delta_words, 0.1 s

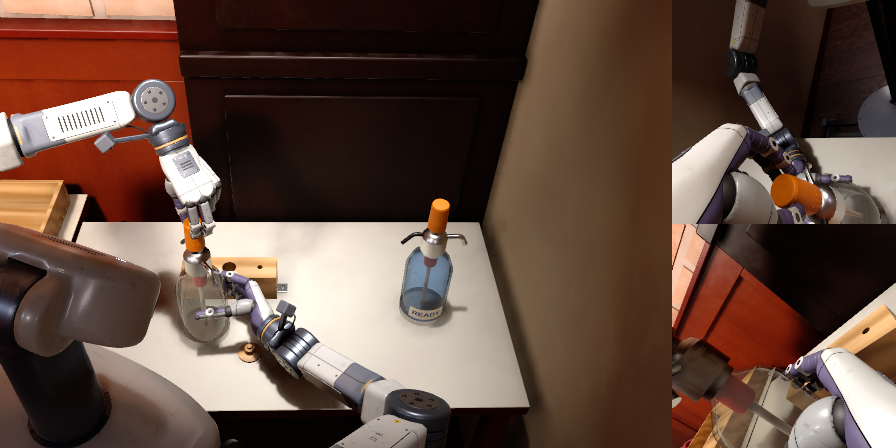R -213 1013 863, -99 0 11, 11 0 99, 89, tips 15 -8 124, 21 97 127, 4 95 126, -12 96 123, -28 104 102. L -225 827 864, 1 100 1, -64 0 77, 26, tips 16 -26 124, 24 -66 125, 6 -68 125, -10 -43 56, -22 -42 51. Base. Camera 1884, 2 69 73, 100 -4 0

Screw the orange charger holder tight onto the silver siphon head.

R right 1 tipaway 0 close 15t498527503i500495501m500484499r501495500l500500500 L right 1 down 1 near 1 cw 31 tipleft 1 close 15t500487497i499507498m500505498r500500500l500500500
